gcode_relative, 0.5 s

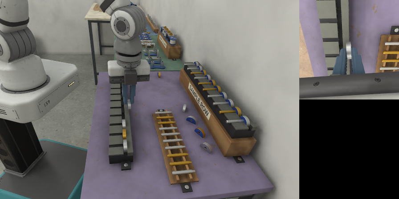R 496 -51 78, 0 1 -100, 89 46 0, 9. Camera 653 -493 404, -17 81 -57, 97 25 7

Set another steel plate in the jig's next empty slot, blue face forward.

G91 G1 X-4.7 Y-20.7 Z-9.9 A0.4 B-0.1 C-1.9 S0.0
